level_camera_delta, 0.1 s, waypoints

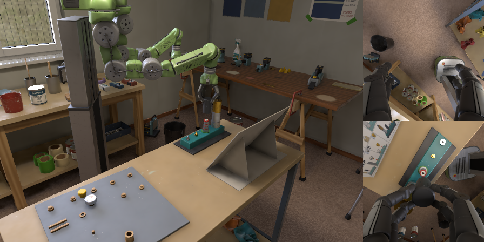R 155 520 1336, 0 100 0, -99 0 17, 29, tips 19 -23 146, 18 22 146, -18 22 146, -18 -22 145. L -28 518 1904, 0 100 0, 4 0 -100, 126, tips 18 74 147, 18 -74 147, -18 -74 147, -18 74 147. Base. Camera 751, 1 44 90, 100 -2 0

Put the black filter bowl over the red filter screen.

R497512480500500500485t500513496i501481493m501481493r501518494 L500500500 B500499500
